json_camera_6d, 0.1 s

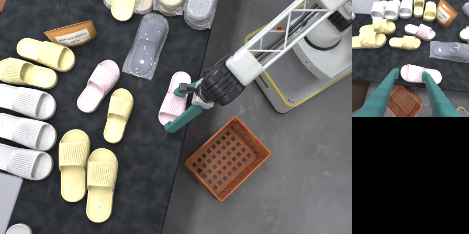R 0 -28 1251, -31 15 94, 25 -94 23, 116. Camera 2092, 0 -19 -98
{"arm": {"position": [0.000, -0.028, 1.251], "rotation": [-0.917, -0.308, -0.254, 0.251, -0.940, 0.232], "gripper": 0.116}}

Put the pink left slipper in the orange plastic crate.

{"arm": {"position": [-0.002, -0.030, 1.249], "rotation": [-0.913, -0.314, -0.259, 0.252, -0.936, 0.247], "gripper": 0.115}}
